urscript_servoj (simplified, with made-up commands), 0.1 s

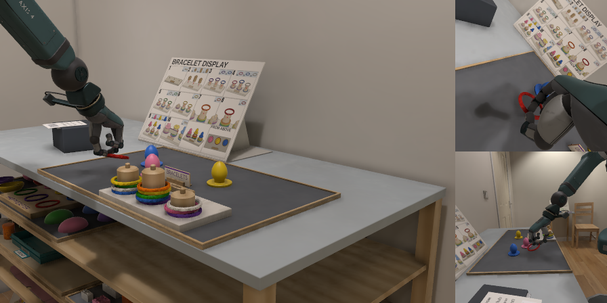R joints -52 13 124 7 0, 346 398 848, -1 -1 -100, 61 79 -2, 0, tips 18 38 106, 19 54 108, 6 44 65. Torso joints 488. Base. Camera 551 -781 1135, 7 97 -23, 100 -7 0
servoj([-0.9155, 0.2276, 2.1704, 0.1175, 0.0048])
rq_move(255)
set_thumb([0.018, 0.038, 0.106])
set_index([0.019, 0.054, 0.108])
set_middle([0.006, 0.044, 0.065])
set_torso([0.488])
set_base([0.000, 0.000, 0.0000])

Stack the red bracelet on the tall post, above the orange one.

servoj([-0.8301, 0.1430, 2.2176, 0.1756, 0.0051])
set_thumb([0.018, 0.039, 0.105])
set_index([0.020, 0.050, 0.106])
set_base([0.000, 0.000, 0.0003])
